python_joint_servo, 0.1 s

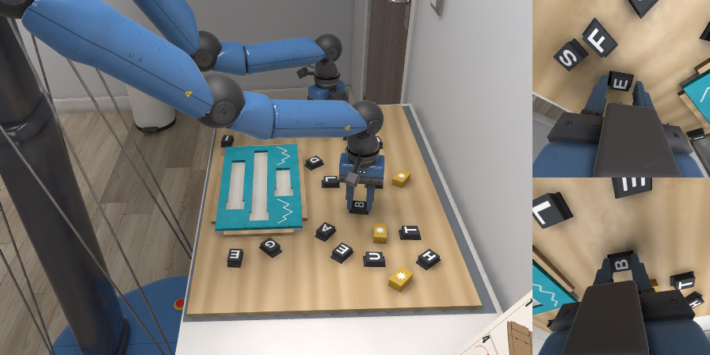R joints -20 40 36 0 -76 -59, 607 -29 815, 0 0 -100, 98 -19 0, 33. L joints 11 23 67 0 -90 -67, 560 310 824, -1 0 -100, -83 -56 1, 45. Torso joints 741. Base. Camera 443 -947 1590, -4 80 -60, 100 1 -6
right.servo_j([-0.341, 0.694, 0.635, -0.001, -1.330, -1.037])
right.gripper.move(0.033)
left.servo_j([0.196, 0.393, 1.177, 0.003, -1.576, -1.171])
left.gripper.move(0.045)
torso.move(0.741)
base.move(0.000, 0.000, 0.000)

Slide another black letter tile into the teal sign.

right.gripper.move(0.025)
left.servo_j([0.196, 0.394, 1.149, 0.002, -1.548, -1.171])
